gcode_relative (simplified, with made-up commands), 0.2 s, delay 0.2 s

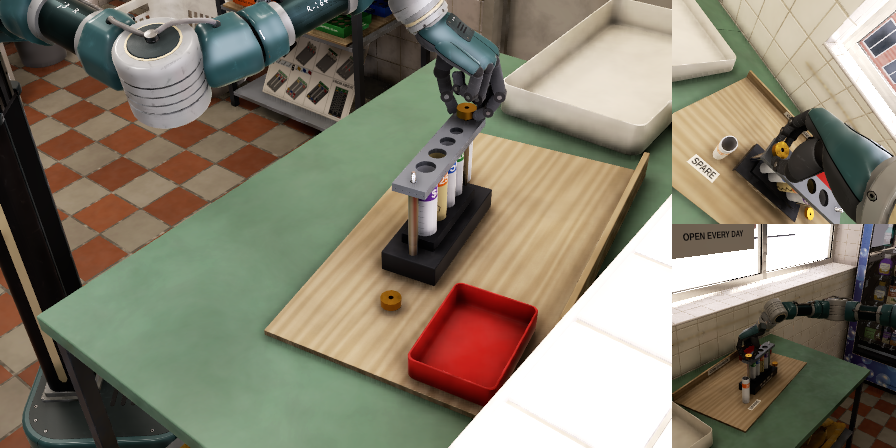R 689 -242 180, -2 -1 -100, 95 -33 -2, 21, tips 17 29 124, 23 65 125, 6 65 125, -10 40 61, -21 39 55. Base. Camera 530 -1220 748, -3 79 -61, 100 -1 -5

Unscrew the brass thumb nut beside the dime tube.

G91 G1 X-0.3 Y0.2 Z0.1 A0.3 B-0.1 C19.5 S6.2
M100 (middle) 0.1 -1.0 -0.1
M100 (ring) 0.1 0.9 -1.7
